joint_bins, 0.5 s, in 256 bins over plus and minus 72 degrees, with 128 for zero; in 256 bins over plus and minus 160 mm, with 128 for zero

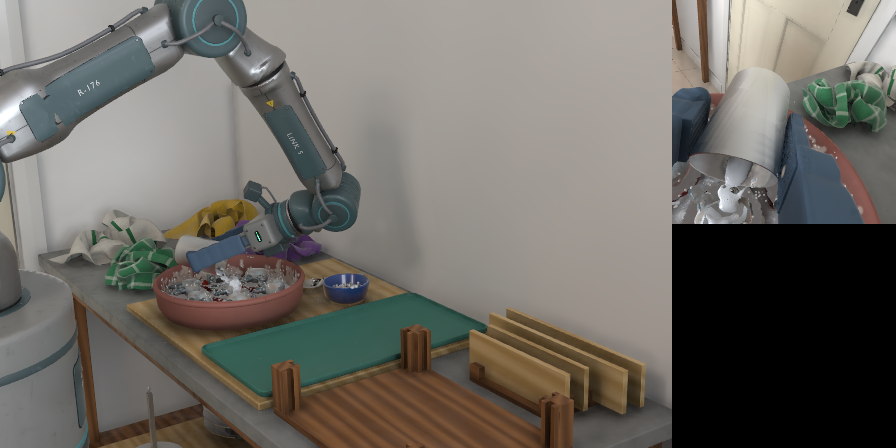R joints -13 60 90 45 88 23, 429 273 104, -73 56 -39, 61 79 -1, 58. Torso joints 232. Base. Camera 49 -1374 622, 33 90 -28, 93 -36 -4

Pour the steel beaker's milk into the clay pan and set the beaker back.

129 133 124 131 138 128 126 128 128 128 128
